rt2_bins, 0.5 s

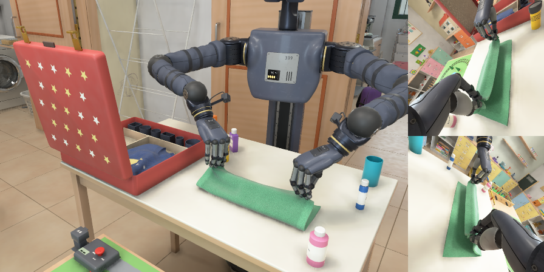R 595 -78 76, 4 5 -100, 59 81 6, 0, tips 15 41 125, 21 54 126, 2 50 126, -12 47 122, -27 49 109. L 661 179 77, 3 -5 -100, -43 90 -5, 0, tips 14 -39 125, 21 -52 126, 7 -53 126, -13 -47 121, -28 -49 110. Base. Camera 1435 230 533, -85 -36 -38, -39 92 0

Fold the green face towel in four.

0 110 133 105 121 133 127 255 128 128 128 128 128 128 128 128 128 128 128 128 128 128 128 110 132 105 135 132 128 255 128 128 128 128 128 128 128 128 128 128 128 128 128 128 128 128 128 128
